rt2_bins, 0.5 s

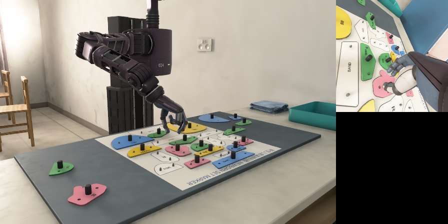R 468 -415 73, 6 -1 -100, 83 56 4, 23, tips 13 21 104, 20 57 105, 5 57 105, -8 34 55, -18 33 49. Base. Camera 961 -1118 333, -58 79 -23, 81 59 0

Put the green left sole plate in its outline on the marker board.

0 67 167 131 130 135 62 183 128 128 128 128 128 128 128 128 128 128 128 128 128 128 128 128 128 128
